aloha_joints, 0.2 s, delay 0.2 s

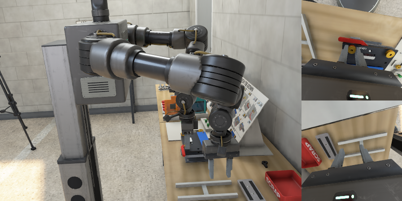R joints 85 40 -114 112 -66 -14 69, 440 -278 95, 1 0 -100, -100 -3 -1, 46. L joints 90 -13 -125 102 -56 -7 -162, 362 -28 78, 0 0 -100, 8 100 0, 22. Torso joints 857. Base. Camera 232 -1069 637, -1 95 -32, 100 -1 -6
[1.563, -0.224, -2.175, 1.784, -0.980, -0.129, -2.824, 0.20, 1.487, 0.698, -1.988, 1.962, -1.150, -0.238, 1.200, 0.42, 0.857, 0.000, 0.000, 0.000]

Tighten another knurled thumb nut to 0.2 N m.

[1.563, -0.222, -2.176, 1.786, -0.979, -0.130, -2.830, 0.34, 1.488, 0.697, -1.988, 1.961, -1.150, -0.237, 1.201, 0.42, 0.857, 0.000, 0.000, 0.000]
